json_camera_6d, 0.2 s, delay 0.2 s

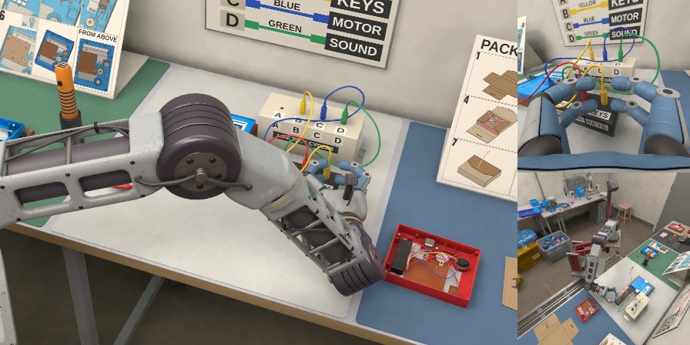R 137 -7 1325, -8 -64 76, 99 3 14, 18, tips 19 -17 130, 18 17 130, -18 17 131, -18 -17 131. Base. Camera 945, 6 -74 -67
{"arm": {"position": [0.137, -0.007, 1.325], "rotation": [0.113, -0.766, -0.633, 0.990, 0.035, 0.135], "gripper": 0.018, "thumb": [0.019, -0.017, 0.130], "index": [0.018, 0.017, 0.130], "middle": [-0.018, 0.017, 0.131], "ring": [-0.018, -0.017, 0.131]}, "base": [0.000, 0.000, 0.000]}

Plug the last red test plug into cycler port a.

{"arm": {"position": [0.142, -0.017, 1.273], "rotation": [0.327, -0.832, -0.447, 0.941, 0.241, 0.240], "gripper": 0.021, "thumb": [0.019, -0.017, 0.130], "index": [0.018, 0.019, 0.130], "middle": [-0.018, 0.018, 0.131], "ring": [-0.018, -0.018, 0.131]}, "base": [0.000, 0.000, 0.000]}
